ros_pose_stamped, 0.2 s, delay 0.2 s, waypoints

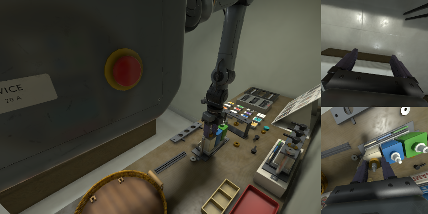R 51 -533 930, 0 0 -100, -18 -98 0, 40. L 505 -1 1054, 0 0 -100, 0 100 0, 94. Base. Camera -247 21 1423, 67 -54 -51, -64 -77 -1
right_pose: {position: {x: 0.0515, y: -0.5332, z: 0.9296}, orientation: {x: 0.996, y: -0.092, z: 0.000, w: 0.000}}
right_gripper: {position: 0.0396}
left_pose: {position: {x: 0.5052, y: -0.0011, z: 1.0536}, orientation: {x: 0.000, y: 1.000, z: 0.000, w: 0.000}}
left_gripper: {position: 0.0940}
base: {forward: 0.0000, left: 0.0000, turn_left: 0.000}

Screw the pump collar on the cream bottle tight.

right_pose: {position: {x: 0.0512, y: -0.5329, z: 0.9302}, orientation: {x: 0.996, y: -0.092, z: 0.000, w: 0.000}}
right_gripper: {position: 0.0000}
left_pose: {position: {x: 0.5051, y: -0.0011, z: 1.0535}, orientation: {x: 0.000, y: 1.000, z: 0.000, w: 0.000}}
base: {forward: -0.0001, left: -0.0002, turn_left: 0.001}
